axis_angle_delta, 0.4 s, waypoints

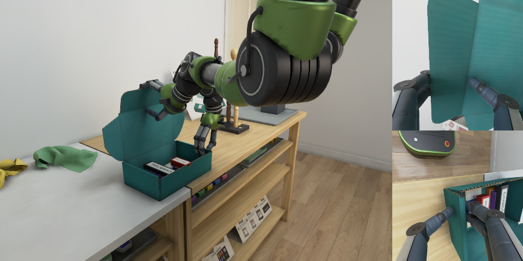R 517 -126 61, -1 48 -88, -1 88 48, 11, tips 0 -16 145, 12 13 147, -12 12 147. L 638 8 250, 98 2 -19, -19 0 -98, 48, tips 0 30 145, 12 -35 147, -12 -36 147. Base. Camera -11 559 436, 60 -73 -32, -78 -63 -1

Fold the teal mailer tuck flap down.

right position: 0.1 0.0 -0.1; gripper: 0.0; thumb: 0.0 2.4 -1.1; index: 0.0 -1.9 -0.8; middle: 0.0 -1.7 -0.8
left position: -2.5 0.0 -3.3; rotation: 0.03 -1.00 -0.02 14.6; gripper: 1.8; thumb: 0.0 -1.5 -0.5; index: 0.0 1.6 -0.3; middle: 0.0 1.7 -0.4
base: 0.0 0.0 0.0
